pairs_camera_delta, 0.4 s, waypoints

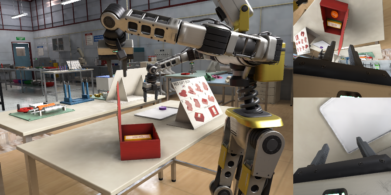R 28 11 1619, -3 93 36, 84 -17 51, 77. L -101 -86 840, -2 70 71, -100 4 -7, 37. Base. Camera 432, -3 -98 -18

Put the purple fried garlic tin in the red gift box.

R: position x=+46 y=-23 z=+128 rotation rx=+2.8 ry=+16.7 rz=+5.7 | L: position x=+0 y=+0 z=+0 | base forward=+0 left=+0 turn_left=+0.0
